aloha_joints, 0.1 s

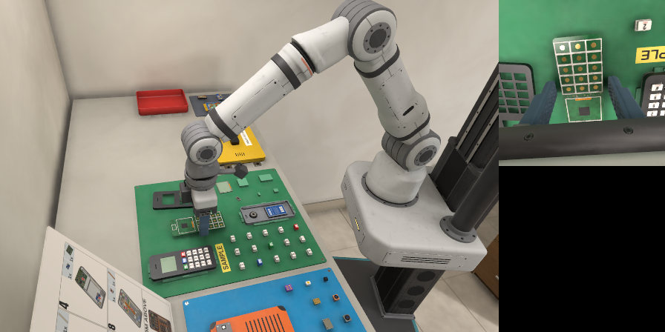R joints -21 36 95 0 49 3, 593 202 20, 0 0 -100, -31 95 0, 61. Torso joints 436. Camera 533 767 645, -5 -78 -62, -100 -1 9
[-0.364, 0.622, 1.659, -0.006, 0.860, 0.050, 0.55, 0.436]

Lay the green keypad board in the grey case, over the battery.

[-0.363, 0.623, 1.658, -0.006, 0.859, 0.049, 0.43, 0.436]
